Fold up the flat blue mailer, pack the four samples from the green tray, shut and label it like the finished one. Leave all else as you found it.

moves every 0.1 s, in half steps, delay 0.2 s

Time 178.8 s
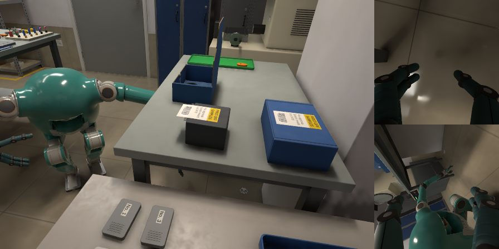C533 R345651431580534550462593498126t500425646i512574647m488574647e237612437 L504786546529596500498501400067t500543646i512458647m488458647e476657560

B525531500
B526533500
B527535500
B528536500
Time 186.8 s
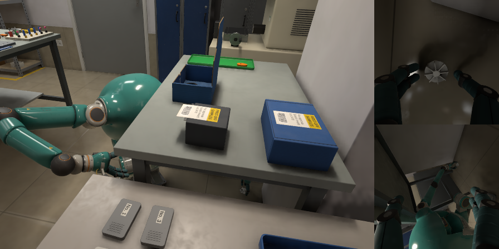C533 R450651419579534550462592498126t500425646i512574647m488574647e340612424 L611806524505600502501502400068t500543646i512458647m488458647e561692539

L500502500
hold
hold
L502502499498500501500
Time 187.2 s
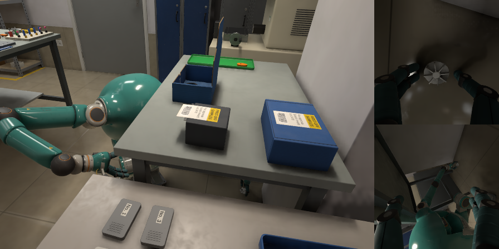C533 R450651419579534550462592498126t500425646i512574647m488574647e340612424 L610807524505600502501502400068t500543646i512458647m488458647e560693537

L500506500495500504500
L496506501
hold
hold
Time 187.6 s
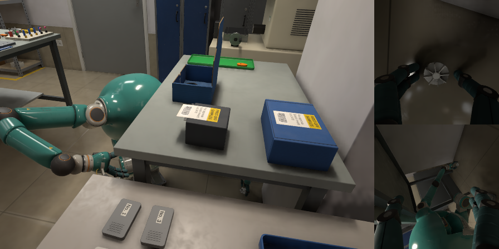C533 R450651419579534550462592498126t500425646i512574647m488574647e340612424 L611807524504600500501500400068t500543646i512458647m488458647e558694533

hold
L496504498
L496502498
hold
L496502501
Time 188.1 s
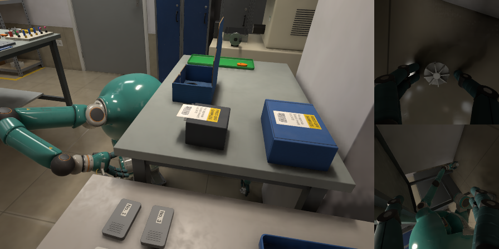C533 R450651419579534550462592498126t500425646i512574647m488574647e340612424 L611807524504600500501500400068t500543646i512458647m488458647e559694534

hold
Lm500501500
Lt500496500i500504500m500504500
Lt500488500i500512500m500512500
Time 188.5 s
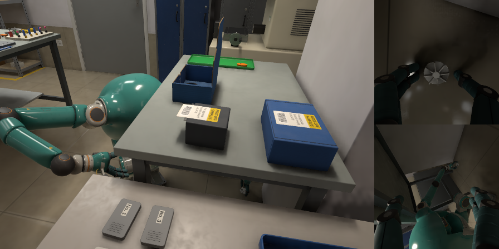C533 R450651419579534550462592498126t500425646i512574647m488574647e340612424 L610807524504600500501500400068t500543646i512458647m488458647e559694535

Li500512500m500512500
Lt500488500i500512500m500512500
Lt500487500i500512500m500512500
Lt500499500i500500499m500512500
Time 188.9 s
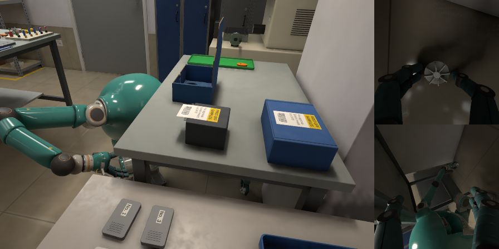C533 R450651419579534550462592498126t500425646i512574647m488574647e340612424 L610807525504600500501500400050t500533646i512468647m488464647e559693536

Lt500496498i500503499m500502499
Lt500492497i500505498m500504498
Lt500488496i500507498m500505498
Lt500489498m500507499
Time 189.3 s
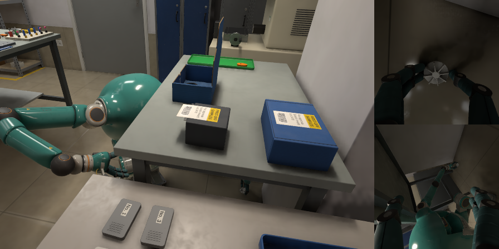C533 R450651419579534550462592498126t500425646i512574647m488574647e340612424 L610807525504600500501500400047t500533646i512470647m488466647e559694536

Li500508499
Lt500491498
hold
hold
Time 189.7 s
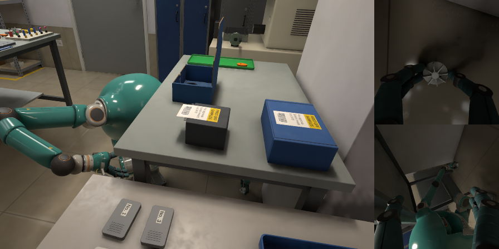C533 R450651419579534550462592498126t500425646i512574647m488574647e340612424 L610807525504600500501500400046t500531646i512469647m488465646e559694536

L500498500
L500494500
L503490500
L500484500
L494470499
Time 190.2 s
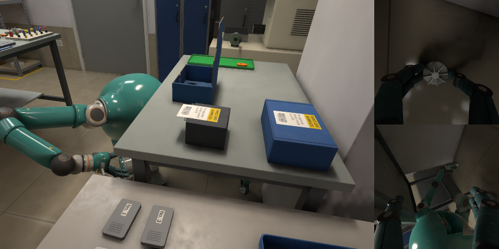C533 R450651419579534550462592498126t500425646i512574647m488574647e340612424 L610806524504600500501500400046t500531646i512469647m488465646e561692539

L486458499
L480446498
L477440498
L475442497
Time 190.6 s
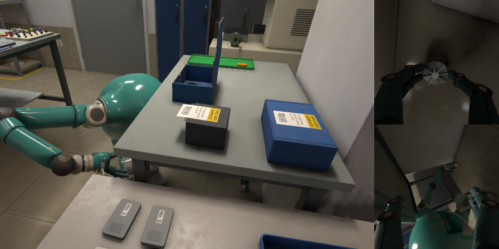C533 R450651419579534550462592498126t500425646i512574647m488574647e340612424 L608798524504600500501500400046t500531646i512469647m488465646e568680551

L476448496
L482458497
L489468499
L494484499
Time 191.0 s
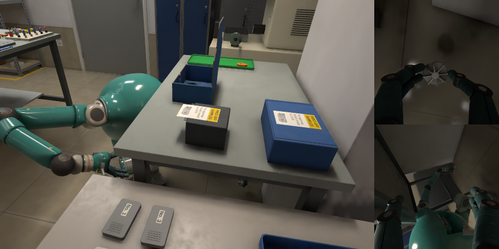C533 R450651419579534550462592498126t500425646i512574647m488574647e340612424 L603786524504600500501500400046t500531646i512469647m488466646e573666557

L497496500
L499500498
hold
hold
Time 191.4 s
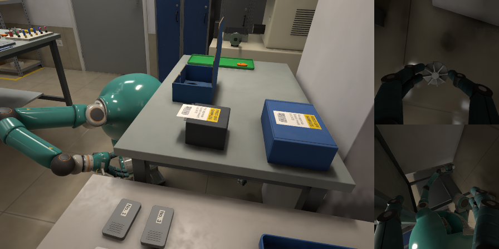C533 R450651419579534550462592498126t500425646i512574647m488574647e340612424 L602784524504600500501500400046t500531646i512469647m488466646e574664558

B499497500
B497492500
B495485500
B493480500
B491475500
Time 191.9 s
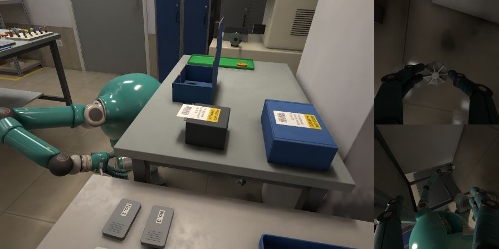C533 R447651419579534550462592498126t500425646i512574647m488574647e336612424 L599784523503600500501500400046t500531646i512469647m488466646e571664557

B489471500
B488469500
B488467500
B488465500
